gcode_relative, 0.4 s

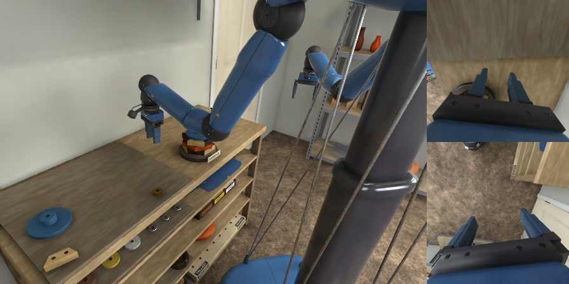R 636 -261 189, 0 0 -100, 46 89 0, 94. L 424 524 105, 0 0 -100, 87 50 0, 45. Base. Camera -510 489 613, 85 -20 -49, -20 -98 5

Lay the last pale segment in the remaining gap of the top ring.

T2 G91 G1 X-98.3 Y48.9 Z-5.6 A0.1 B-0.5 C-0.8 S44.9
